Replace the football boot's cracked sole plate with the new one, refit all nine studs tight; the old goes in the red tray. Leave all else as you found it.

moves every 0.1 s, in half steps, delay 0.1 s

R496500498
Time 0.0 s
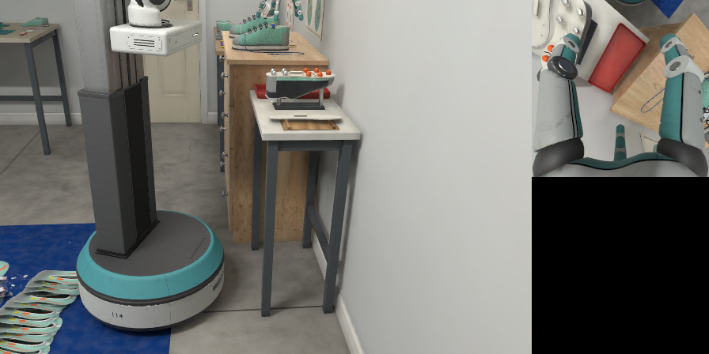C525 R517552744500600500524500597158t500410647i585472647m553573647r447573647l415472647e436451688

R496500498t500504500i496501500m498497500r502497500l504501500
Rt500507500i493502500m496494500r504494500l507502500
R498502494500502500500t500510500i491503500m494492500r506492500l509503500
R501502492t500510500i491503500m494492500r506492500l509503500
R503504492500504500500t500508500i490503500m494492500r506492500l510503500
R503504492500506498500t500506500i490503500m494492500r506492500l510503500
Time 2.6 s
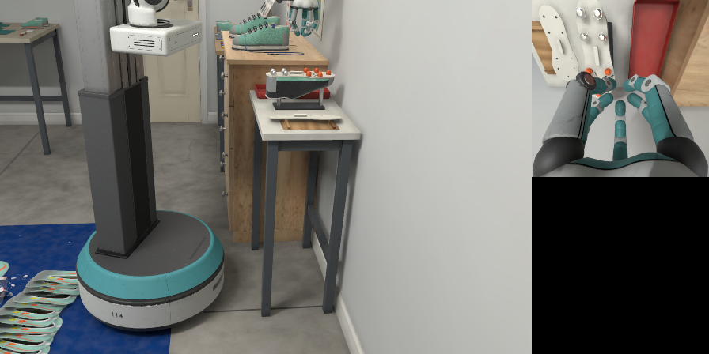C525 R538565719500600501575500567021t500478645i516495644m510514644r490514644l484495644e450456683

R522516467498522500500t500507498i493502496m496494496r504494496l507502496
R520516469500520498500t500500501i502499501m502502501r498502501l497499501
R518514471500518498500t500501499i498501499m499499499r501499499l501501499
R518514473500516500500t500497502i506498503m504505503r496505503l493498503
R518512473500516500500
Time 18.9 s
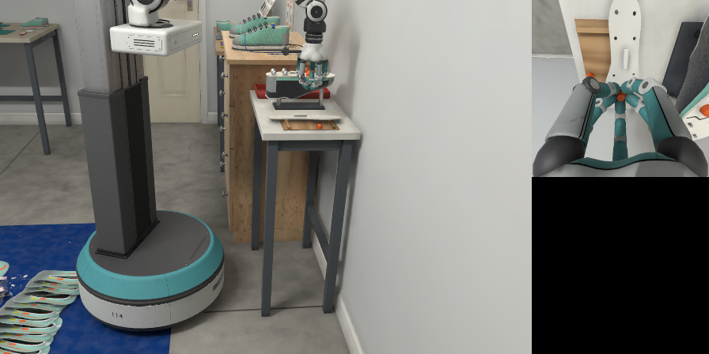C525 R542603658500600500572500570014t500485645i515495645m509512645r491512645l486496645e466468662

R464572409498490500500t500507496i487506493m492490493r510490492l511502494
R471574428498490498500
R480576448
R488568473500498500500
R495556492
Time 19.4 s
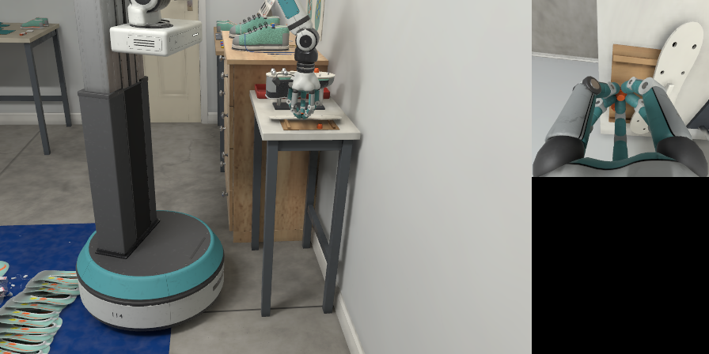C525 R535623639500600500566500575014t500485645i515495646m509512645r491512645l486496645e472477650

R498538500
R498522500t500505497i490504494m494493495r507492494l509501496
R498510498t500502499i497502498m498497498r503497498l503500498
Rt500499500i501500500m501500500r500501500l499500500
Rm501501500r500501500
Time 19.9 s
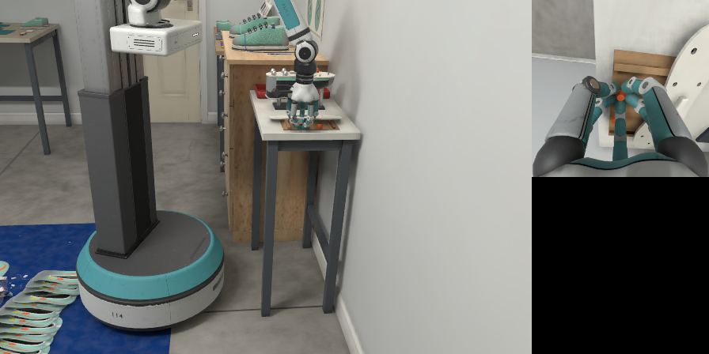C525 R535630639500600500566500575015t500484645i516495646m509513645r491512645l485495645e476483649

Rt500499500i501500500r500501500
Rm500501500r499501500l499500500
Rt500497500i503499500m502503500r498503500l497499500
Rt500496500i504499500r498504500l496499500
Rt500496500i505498501m502504500r498504500l496498500
Rt500497500m502503500
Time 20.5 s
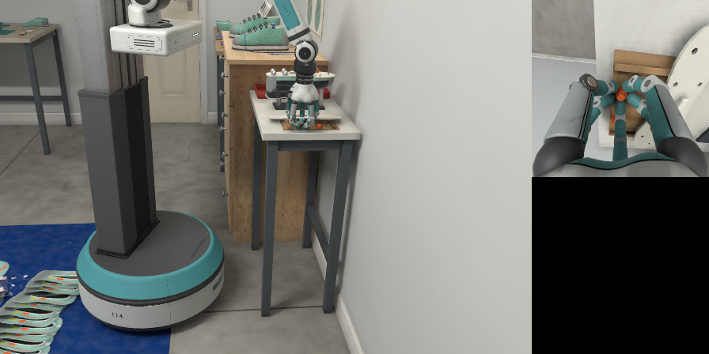C525 R535630639500600500566500575022t500481645i519494645m511516645r489515645l482495645e476483649

Rt500498500l499499500
R498498500i503499501m500500501r500500501
R498496500t500498502i504499502m501501502r498502502l498499502
Rt500500501i498501499m499499499r501498499l501500499
Rt500505498i491503496m496494496r505493496l507502497
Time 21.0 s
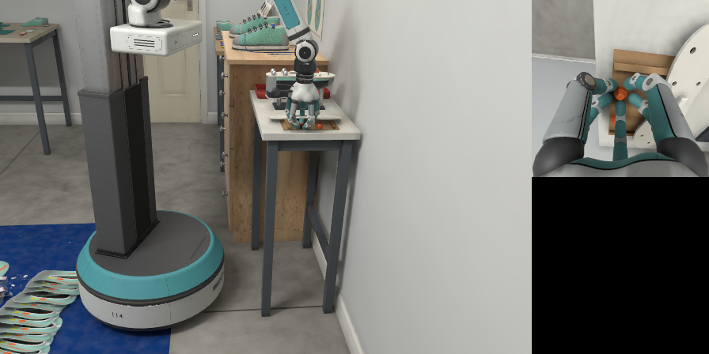C525 R535629639500600500566500575028t500477646i522493646m513518646r487518646l479493646e476483649

Rt500499500i500500501m501501500r499501500l499500500
Rt500498501i503499502l496499502
hold
hold
R496500498
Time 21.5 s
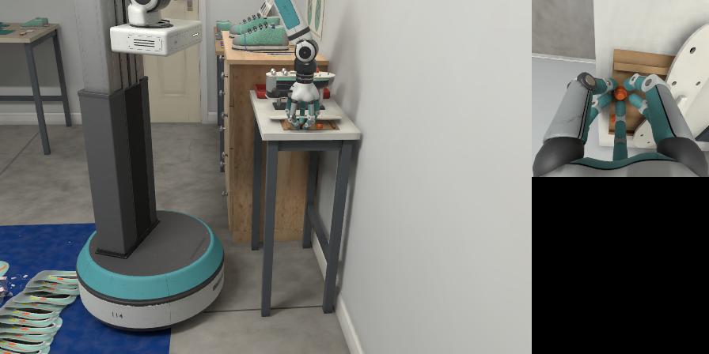C525 R535629639500600500566500575030t500477647i521493647m513519646r487518646l478493646e476483649

hold
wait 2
R498486500
R498468502t500502500i498501500m500499501r500500501l501500500
R499442510i499500500
R502424524t500504498i494502497m497496498r503496498l505502498
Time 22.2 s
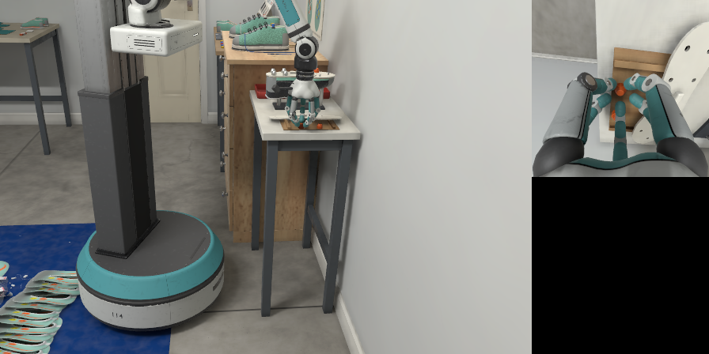C525 R535626639500600500566500575030t500477647i521493647m514519646r486519646l478493647e475480649

R512418551500502500500t500501500i498501500m499499500r501499500l501500500
R517422575500504500500t500501500i498501499m498498499r501498499l501501499
R520426590500506500500t500504498i495502497m496495497r504495497l505502497
R522428592500506500500t500500501i501500501m500500501r500500501l500500501
R522430592502506500500t500501500i499500500m500499500r500499500l501500500
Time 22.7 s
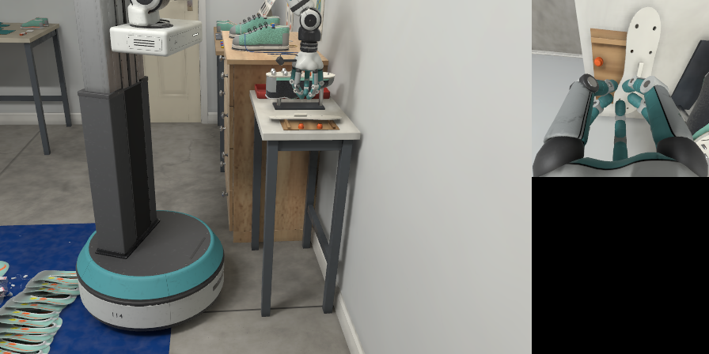C525 R539605655500600499568500573022t500481646i517495645m511515645r489515645l481494645e466468659

R522436594502506500500t500503499i495502498m497496498r503496498l505501498
R523450602502504500500t500499500i501500500m500501500r500501500l499500500
R525468608502504502500t500498501i503499502m501502502r499502502l498499502
R528486612502506500500r498503502
R528496614500506500500i503499501
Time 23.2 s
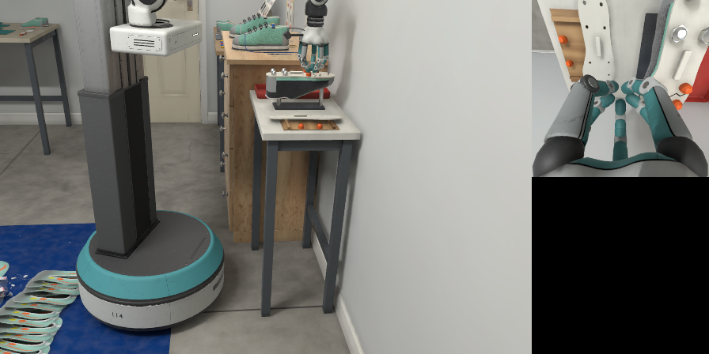C525 R546589683500600500572500570020t500481646i516495645m510515646r490515645l483494645e463465672

R525500608500504500500
R519502596502504500500
R513514567
R507526541502502498500
R503532516
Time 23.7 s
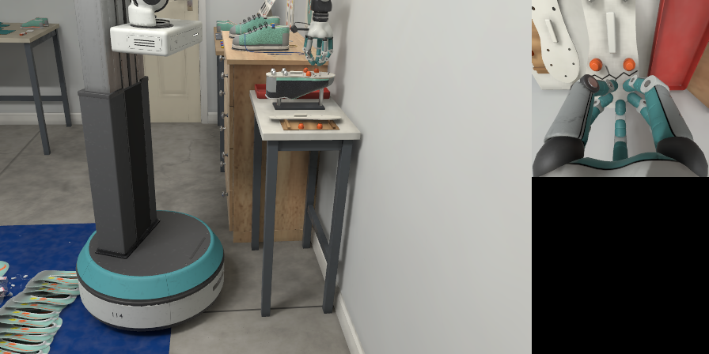C525 R552590710499600499575501566023t500480646i519494646m511516647r489516646l481494647e468472684

R498532504
R496526498
R496520498t500502500i499500500m499498499r501499500l502501500
R496510498t500505500i496501500m497495499r503496500l505502500
R496506498m499499499
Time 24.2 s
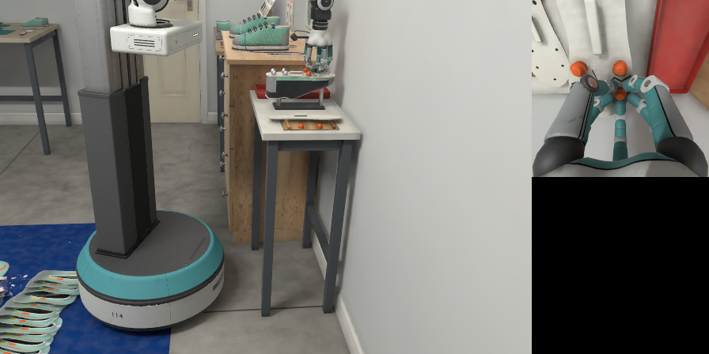C525 R553597712500600500575500566022t500481646i519494646m511516647r489515646l482494647e470476686

Ri496501500
Rt500502498i497501498m496495497r502497498l504502498
Rt500506496i492503495m493490494r505492494l509503494
R496506498t500510494i487504492m491487492r508487491l514505491
Ri487504492
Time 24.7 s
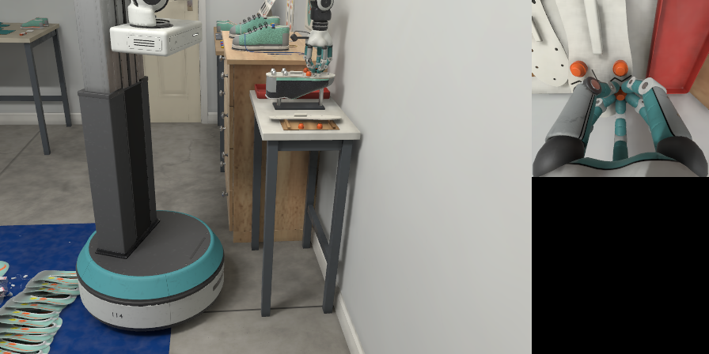C525 R553597712500600500575500566016t500484646i516495646m509513646r491513646l486495646e470476686

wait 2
R496500498
R496496498
R496490498
R496486498
R496480498i489505493l513503492
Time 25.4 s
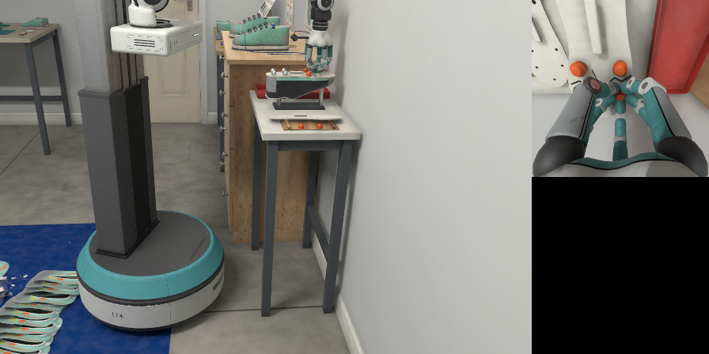C525 R553597712500600500575500566014t500485646i514495645m509512645r491513646l486496646e470476686

R496482498
hold
hold
R496500498
hold
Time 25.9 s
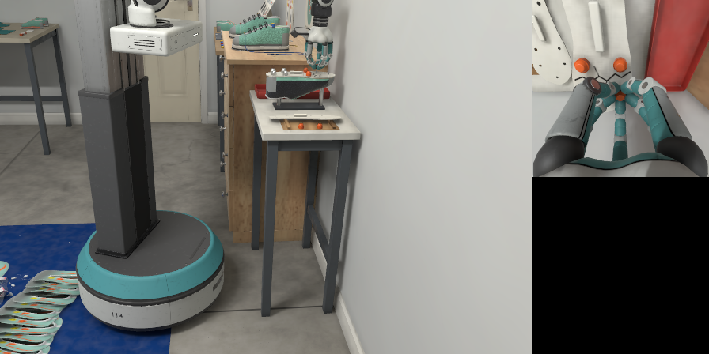C525 R553594712500600500575500566014t500485646i515495645m509512645r491513646l486495645e469475685

R496498498
R496490494
R495480486500498500500
R491480461500496500500
R487486435500492500500
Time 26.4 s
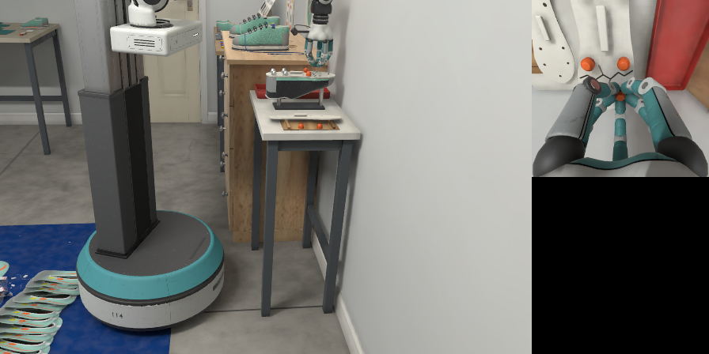C525 R553591710500600500574500567014t500485646i515495645m509512645r491513646l486495645e468473684

R484494407500488500500
R482500390500486500500
R480506384500486500500
R480512384500486500500
R480528388498486500500
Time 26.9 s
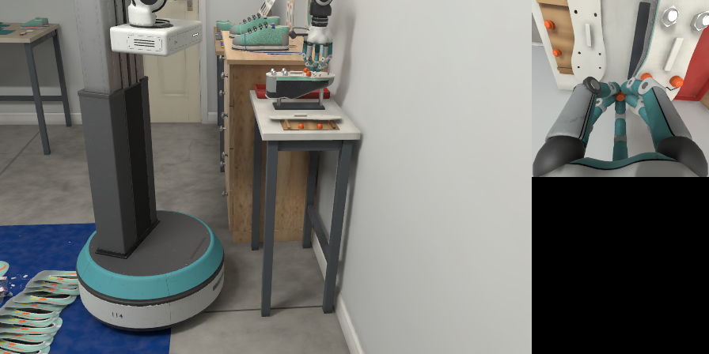C525 R549591683500600501566499575014t500485646i514495645m509512645r491513646l486495645e465467673

R481548394498486500500
R481566402500484500500
R482572407500484500500
R482576409498486500500
R484576413498488500500i490504494r507488492l513502493
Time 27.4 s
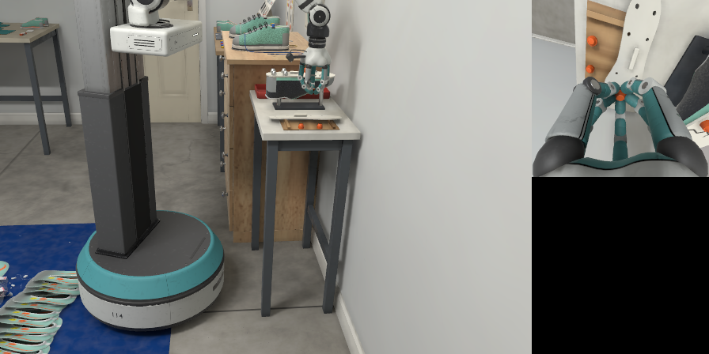C525 R545606656500600501555500584014t500485646i514495645m509512645r491513646l486495645e469471661

R487578431500490500500
R489578453500492498500
R494568476
R495554492
R496536500
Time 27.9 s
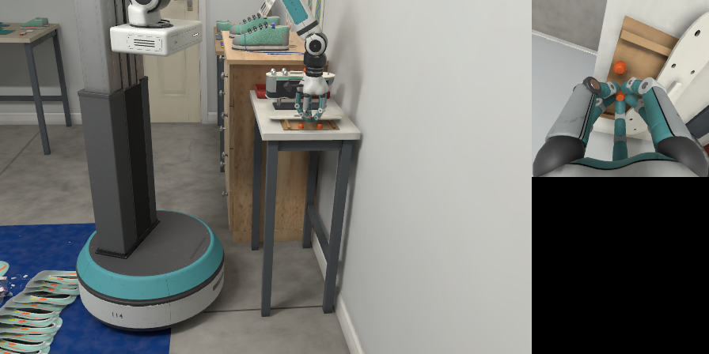C525 R543626642500600501549500587014t500484646i515495645m508512645r490512645l486494646e477483652

R498522500t500507497i492503496m495492495r506491495l510503495
Rt500502499i497501499m498497499r502497499l503501499
R496504500t500500499i501500500m500501500r500501500l500500499
Rt500499500l500500499
Rm500501499r499501499l499500499
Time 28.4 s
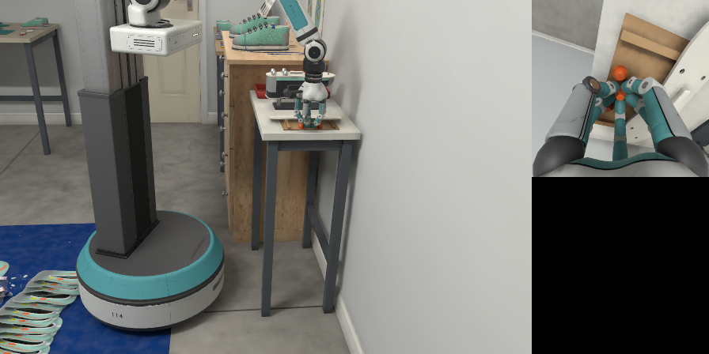C525 R543630643500600500549500587017t500483646i516494646m509513646r490513646l484494646e479486651

Rt500499500i501500500m501501500l499499500
Rt500496500i503499500m502502500r498502500l497499500
Rm502502500r498502500
R496502498t500496500i503499500l497499500
Rt500496501
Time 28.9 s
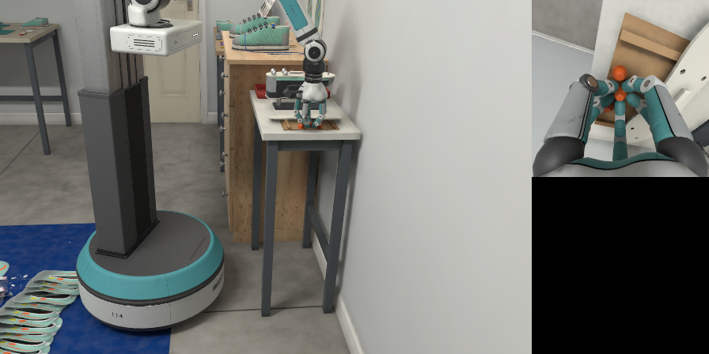C525 R543630643500600500549500587022t500481645i518494645m511515645r488515645l482494645e479487651

Ri502499500
R498498498i501500500l500499500
R498496498i499500500
Rt500500501i499500500l500500501
Ri500500501m501501501r500501501l499500501
Ri502500501m502502501l498501501
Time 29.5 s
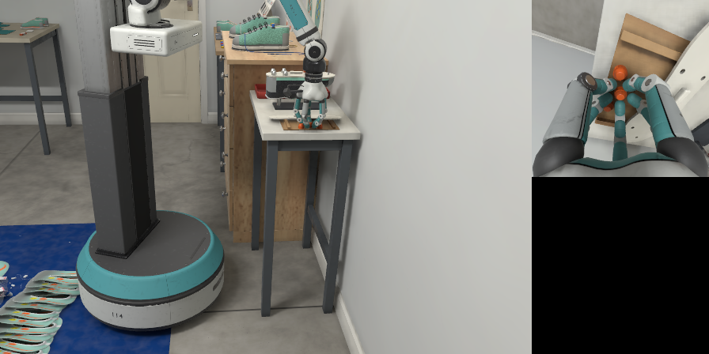C525 R543629642500600500549500587026t500478647i520493646m512517646r487517646l480493646e479486651

Rr500501501
R498498500r500501500
R498488500l499500500
R496472500t500502500i499500500m499499500r501499500l501500500
R498446506t500503499i497501499m498498499r502497499l503501499
R499426518500498500500t500506497i492503496m495493496r505493496l508503496
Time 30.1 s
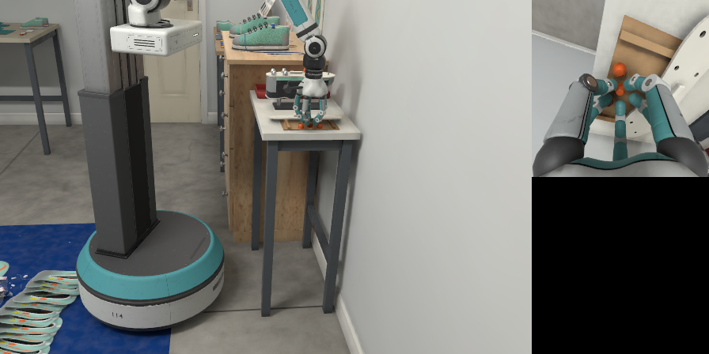C525 R543625643500600500549500587026t500479647i520493646m513517646r488517646l480493646e477484652

R499418544t500501500i501500500m501500500r499500500l499500500
R499420568500498500500t500502499i498501499m498497499r502498499l503501499
R500422582500496500500t500505498i494502497m496495497r504495497l506502497
R500426584t500498501i502499502m501502502r499502502l498499502
R500428586502496502500i503499503
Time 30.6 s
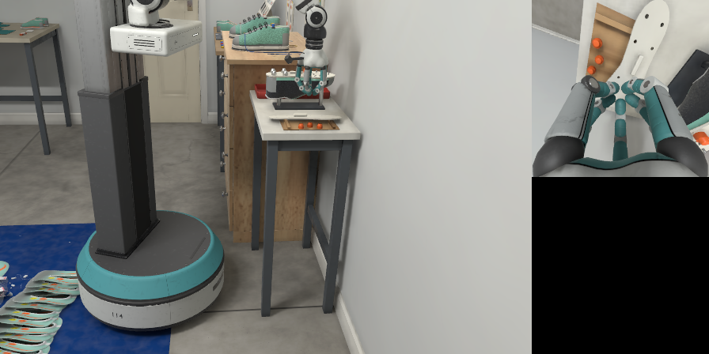C525 R543603659501600499547500588013t500485644i514496643m508512643r492511643l486496643e468470660

R500434588m503504503l495498503
R501450596502496500500
R501466602500496500500
R501484598
R500498586502498500500
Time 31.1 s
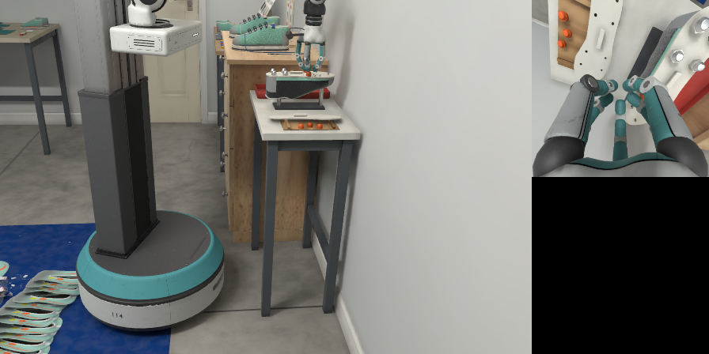C525 R544589686500600499544501590023t500480646i518494647m511516647r489516647l481494647e462464672

R498516558
R498530532502498500500
R497534512
R498530502
R496524498
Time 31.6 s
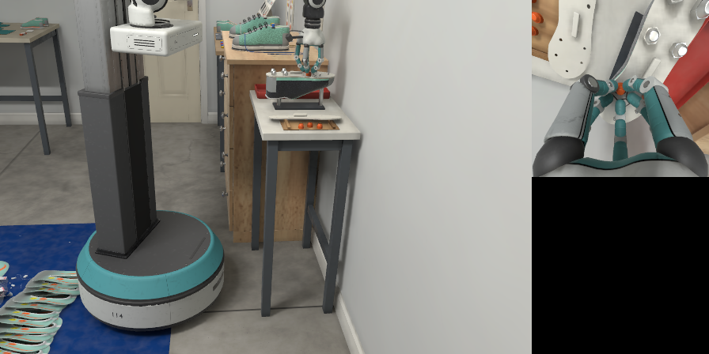C525 R544595697499600500543500590023t500480646i518494647m511516647r489516647l481494647e464467678

R498518498t500502500i498501500m499499500r501498500l502501500
Rt500505500i495502500m497496500r503496500l505502500
R496506498r503496500
Rt500502499i496501498m498497498r502497498l503501498
Rt500505497i491502495m495493495r505493495l508502495
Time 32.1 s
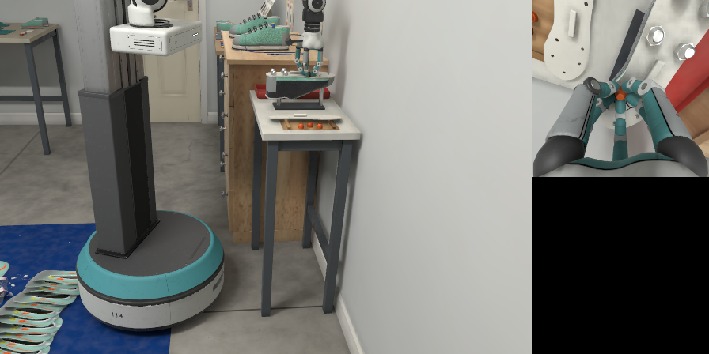C525 R544597698500600500543500590017t500483647i516495647m510514647r491513647l484495647e466469679

Rt500509495i487504492m492489492r508489492l514504492
Rt500509495i486504492m492488492r508489492l514504492
Rm492489492
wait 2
R496500498
R496496498
R496490498
R496486498
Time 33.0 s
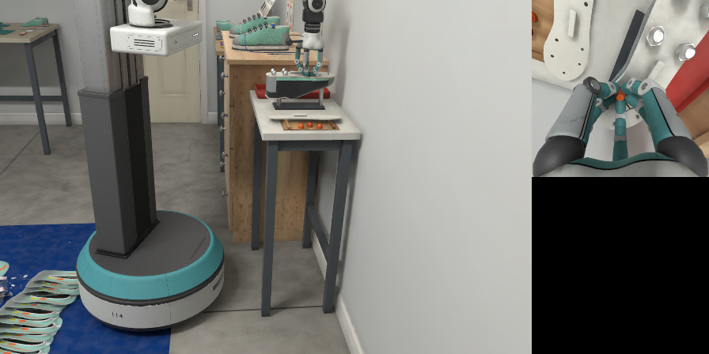C525 R544597698500600500543500590014t500485646i514496646m509512646r491512646l485495646e466469679

R496480498
R496484496
hold
R498498498
hold
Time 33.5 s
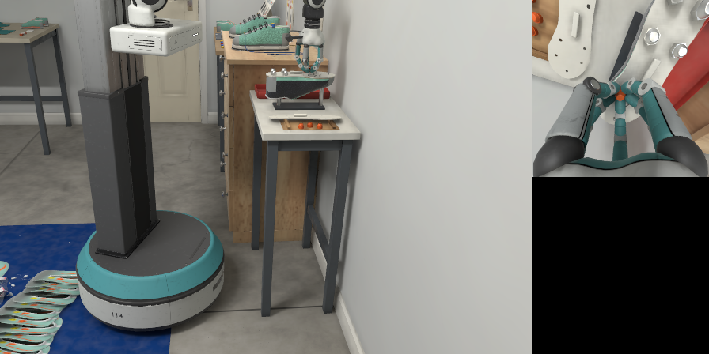C525 R544594697500600500543500590014t500485646i514496646m509512645r491512645l485495646e464467678

hold
R494488496
R491478489
R476480472500504500500
R459488453500508500500
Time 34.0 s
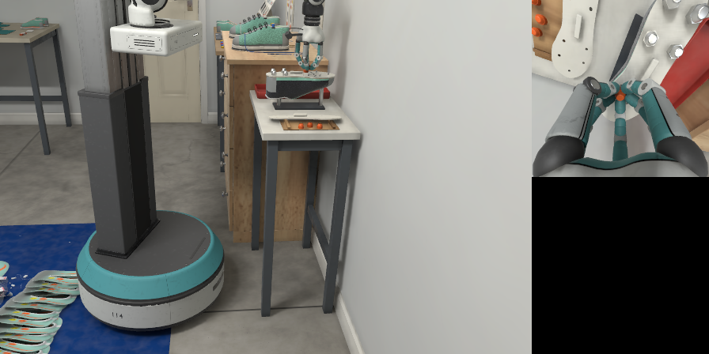C525 R543591696500600500543500590014t500485646i514496646m509512645r491512645l485495646e463465678

R444496434500510500500i486502492m492490493r507490493l513506492
R433504419500512500500
R430516413500512500500
R430530415500514500500
R433548421500514500500
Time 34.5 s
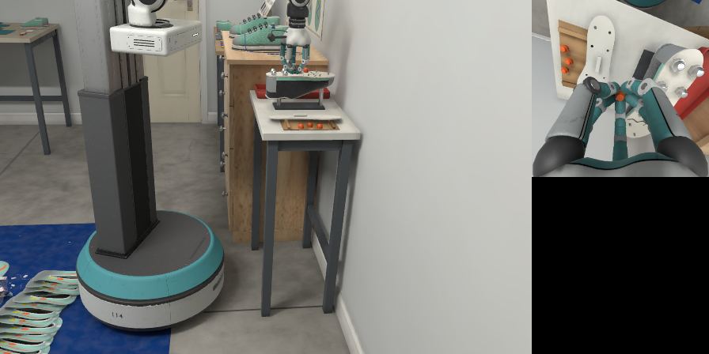C525 R525593674500600501554499584014t500485646i514495646m509512645r491512645l485495646e453456668

R437560425498512500500
R439566428498512502500
R439566428500514500500
R439566428500514500500
R443566432500512500500
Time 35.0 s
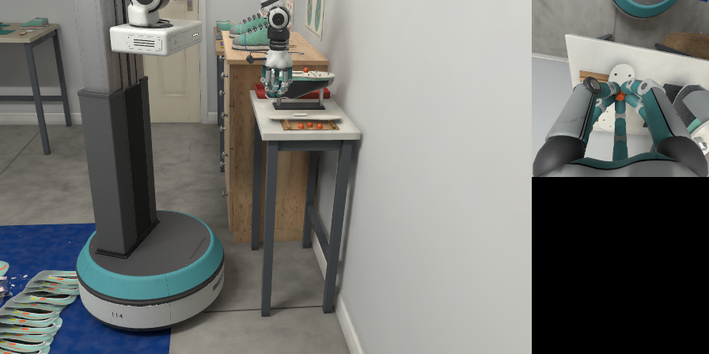C525 R511609656500600501563499578014t500485646i514495646m509512645r491512645l485495646e455458660

R457572451498508500500
R474576470498504500500t500509495i486503492r507491494l513504492
R487566487
R494550496500502500500
R496532498
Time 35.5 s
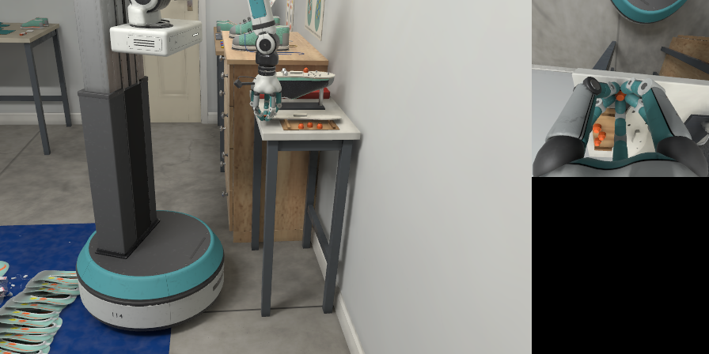C525 R503627647500600500567500574014t500485646i514495646m509512645r491512645l485495646e465468652

R498518498t500507496i489502494m494493495r505493495l510503494
R498510498t500502498i496501498m498497498r502497498l503501498
Rt500499500i501500500m500501500r500501500l499500500
hold
Rt500499500i501500500m501501500r500501500
Ri501499500r499501500l499500500
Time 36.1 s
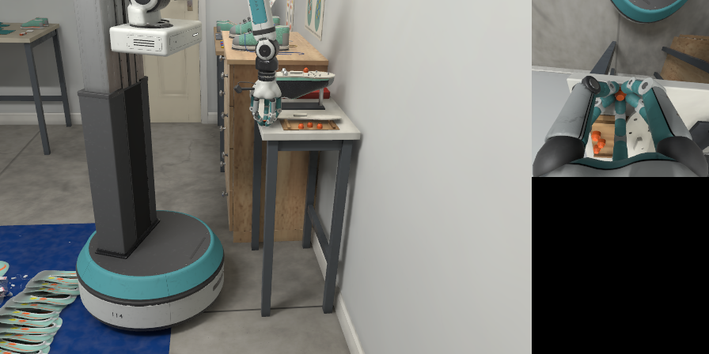C525 R503630646500600500567500574018t500483646i516495646m510514646r491513646l484494646e468472651

Rt500497500i503499500m502502500r498502500l497499500
Rt500495500i505498500m503503500r497504500l496499500
Rm503504500l495498500
Rt500496500i504498500
Rr498502500
R496498500t500498501i502499501m501502500
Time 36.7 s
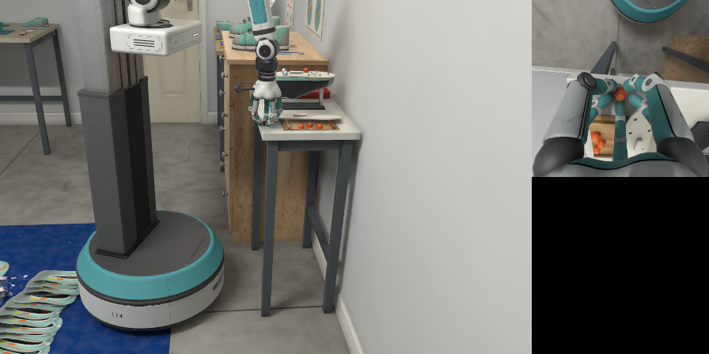C525 R503631646500600500567500574026t500478645i520493645m513517645r488516645l479493645e468472651

R496496500t500498501i502500501m501502501l498500501
Rt500503499i495502498m497496498r503496498l505502498
Rt500508496i489504494m493491495r507491495l511504495
R498500498t500498501i501500501m501502501r498503502l498499501
Rt500500501i499500500m500500501r500501500l500500501
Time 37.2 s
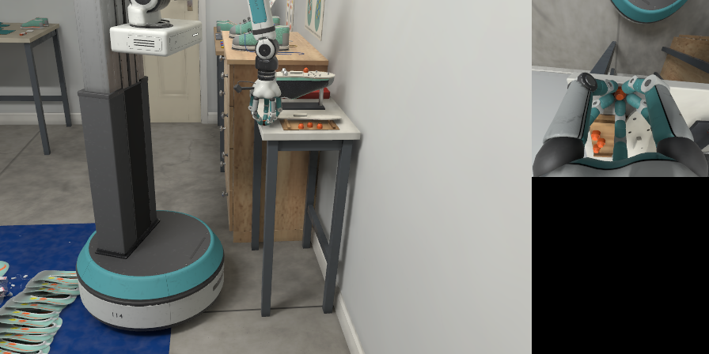C525 R503630647500600500567500574018t500481644i515495643m510513643r490513643l484495643e468471652

Rt500496503i506498504m504505504r496506504l494498504
Rt500501500i500500501m500499500r501499500l501500500
R498502498t500499501i504499502m502502501r498502502l498499501
hold
R498502498m501502501
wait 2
R498486498
R498468500t500502500i498501500m499499500r501499500l501501500
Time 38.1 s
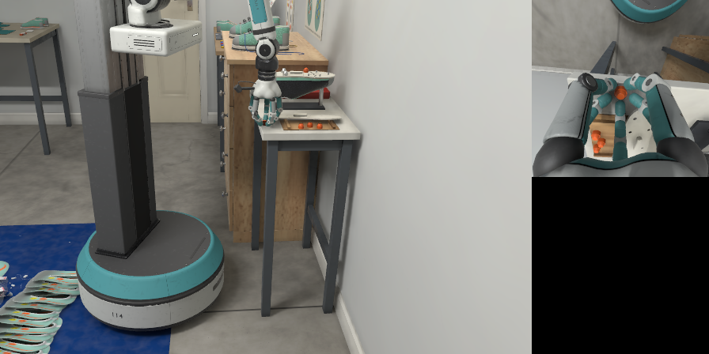C525 R503630647500600500567500574029t500477647i522493647m513518647r487518647l479493646e467470652

R502442506500502500500t500503499i497501499m498498499r502498499l502501499
R511420519500504500500t500506497i492503496m495493496r505493496l507503496
R525412542500510500500t500501500i499500500m500499500r501500500l499500500
R538416563500518500500t500503499i496501499m498497499r502497499l503501499
R545420575502520500500t500505497i492502496m496494496r505494496l507502496
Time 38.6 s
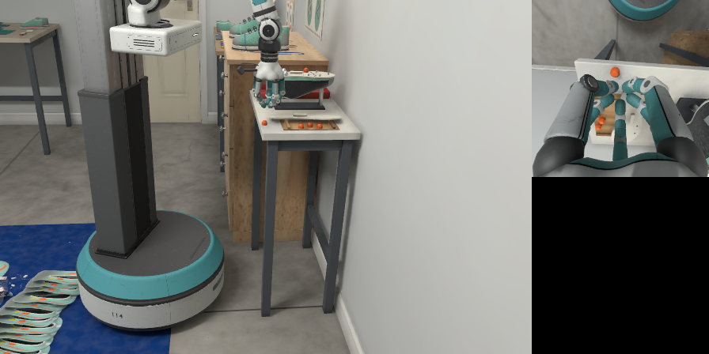C525 R506613652500600500570500571019t500482645i517495645m510514645r490514645l483495644e457460657

R547424577502520500500t500498501i502499501m501501501r499501501l498499502
R549428580502522500500t500496502l497499502
R550436584502522500500l495498503
R556456592502522500500
R559476596500522500500r499501501l499500501
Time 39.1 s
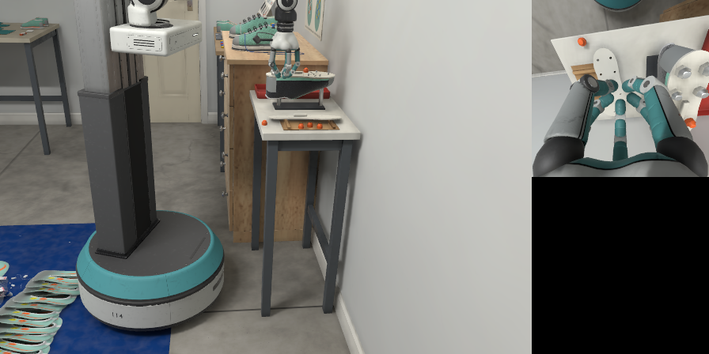C525 R521591676500600500584500554022t500480646i518494646m511515646r489515646l482494646e450455670

R561490601500520500500
R561498601502520500500
R556500594502520498500
R550502586502518498500
R536514563502514498500
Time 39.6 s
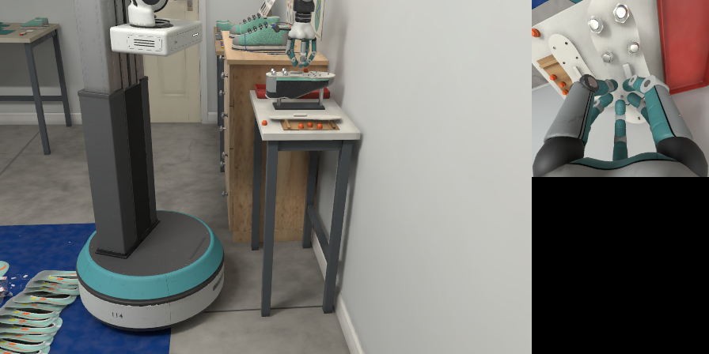C525 R538589704500600499593501536023t500480646i519494646m512515646r488516647l481494647e460464682

R521526538502508498500
R509532515
R500532502
R496526498500500500500
R496520496t500501500i499501500m499500501r501498500l502500500
